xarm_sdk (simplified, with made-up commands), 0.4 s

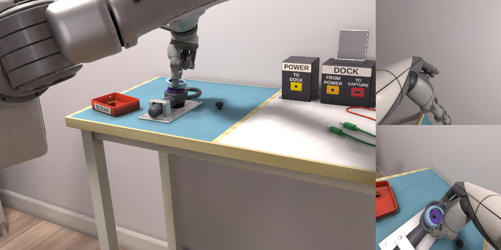R 548 78 879, -12 12 -99, 75 67 0, 32, tips 13 16 134, 16 82 135, 7 48 68, -11 47 60. L 387 530 1107, 84 -54 4, -54 -83 17, 104, tips 9 10 133, 25 -112 135, 6 -113 135, -11 -113 131. Base. Camera -121 -846 1185, 56 75 -36, 78 -62 -7
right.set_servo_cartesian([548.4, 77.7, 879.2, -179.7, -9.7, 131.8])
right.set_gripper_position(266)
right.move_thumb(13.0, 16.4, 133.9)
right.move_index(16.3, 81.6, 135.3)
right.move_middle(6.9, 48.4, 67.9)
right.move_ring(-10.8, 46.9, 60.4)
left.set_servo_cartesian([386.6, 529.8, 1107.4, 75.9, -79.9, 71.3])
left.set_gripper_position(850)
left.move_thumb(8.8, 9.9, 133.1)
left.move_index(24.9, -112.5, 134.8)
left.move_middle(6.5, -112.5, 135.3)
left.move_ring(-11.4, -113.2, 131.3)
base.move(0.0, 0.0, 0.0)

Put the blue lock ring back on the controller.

right.set_servo_cartesian([546.4, 80.7, 875.6, -180.1, -9.6, 131.9])
right.set_gripper_position(142)
right.move_thumb(13.9, 34.0, 131.7)
right.move_index(18.1, 64.1, 132.1)
right.move_middle(6.9, 48.1, 68.0)
left.set_servo_cartesian([386.1, 531.0, 1107.0, 75.5, -79.8, 71.7])
base.move(0.0, -0.1, 0.0)
